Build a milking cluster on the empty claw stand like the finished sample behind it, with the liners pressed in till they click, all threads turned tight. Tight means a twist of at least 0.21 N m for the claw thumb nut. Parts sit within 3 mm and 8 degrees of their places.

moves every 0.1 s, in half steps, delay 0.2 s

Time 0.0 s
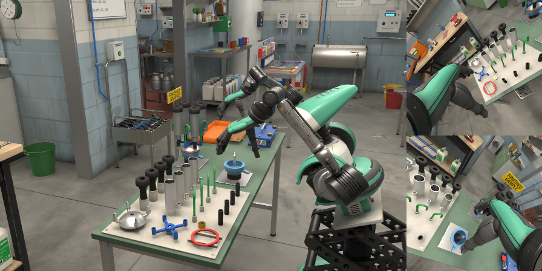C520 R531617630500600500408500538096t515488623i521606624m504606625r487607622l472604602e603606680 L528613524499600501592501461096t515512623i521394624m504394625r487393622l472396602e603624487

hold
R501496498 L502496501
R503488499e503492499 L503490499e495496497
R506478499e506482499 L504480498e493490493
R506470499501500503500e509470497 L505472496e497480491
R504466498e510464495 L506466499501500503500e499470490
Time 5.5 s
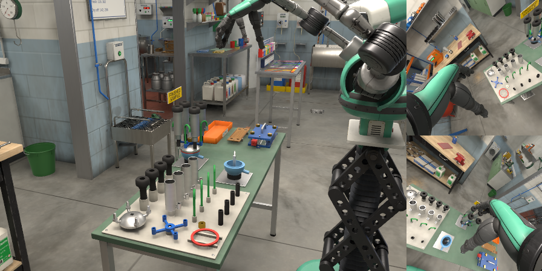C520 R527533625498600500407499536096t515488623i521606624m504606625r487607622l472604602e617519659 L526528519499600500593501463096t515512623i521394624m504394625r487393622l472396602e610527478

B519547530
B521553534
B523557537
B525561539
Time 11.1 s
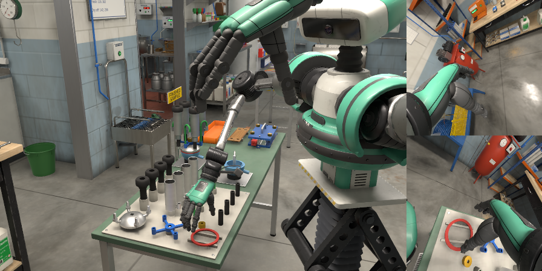C520 R499674518500600500440500420096t515488623i521606624m504606625r487607622l472604602e542575599 L514529362499600500599501512096t515512623i521394624m504394625r487393622l472396602e607527367

hold
R500500500
hold
hold
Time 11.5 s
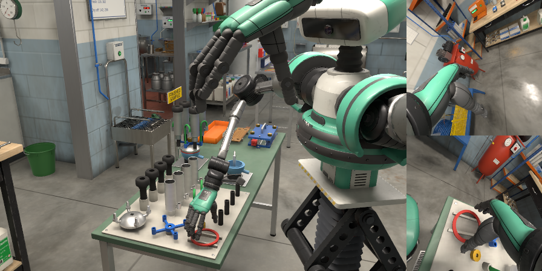C520 R500682522500600500443500418096t515488623i521606624m504606625r487607622l472604602e543579599 L514529362499600500599501512096t515512623i521394624m504394625r487393622l472396602e607527367

Rr500499500
Ri501500500m501500500r500480501l501492504
Ri502500500m502500500r501448487l503463506
Ri502500500r502439457l507439486
Rr502461448l506449460
Rr502488463l504476457
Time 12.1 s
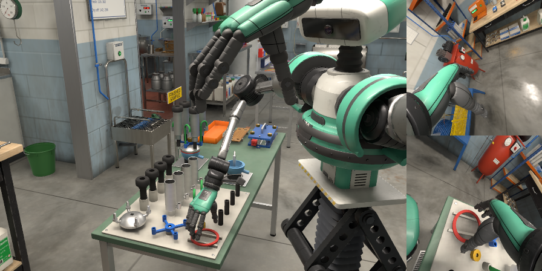C520 R500682522500600500443500418096t515488623i522605624m505606625r488579621l473589608e543579599 L514529362499600500599501512096t515512623i521394624m504394625r487393622l472396602e607527367

Rr501499489l500497473
Rr500500498l500501490
R498502499r500500498l500500496
R495510497r500500496l500500498
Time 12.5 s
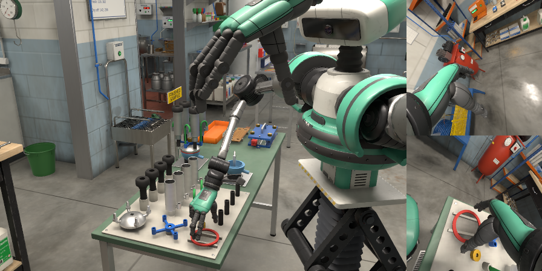C520 R500682522500600500443500418096t515488623i523606624m506606625r490540569l479538564e543579599 L514529362499600500599501512096t515512623i521394624m504394625r487393622l472396602e607527367

R493518493r500500498
R493524496r500500499
R497528498
R500524500
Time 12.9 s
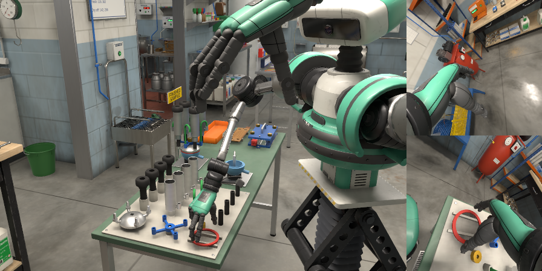C520 R500684521500600500443500418096t515488623i523606624m506606625r490540567l478539560e542581598 L514529362499600500599501512096t515512623i521394624m504394625r487393622l472396602e607527367

R500516500
R500506500
R500502500
hold
